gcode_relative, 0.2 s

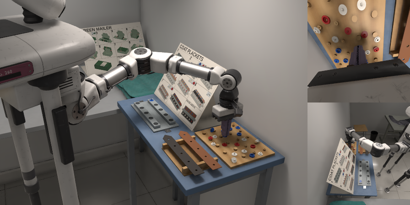R 714 -332 45, 0 -1 -100, -94 34 0, 3. Camera -254 -898 741, 63 63 -46, 70 -71 -1

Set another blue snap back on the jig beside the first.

G91 G1 X-13.4 Y20.4 Z22.0 A0.0 B0.0 C0.0 S0.0
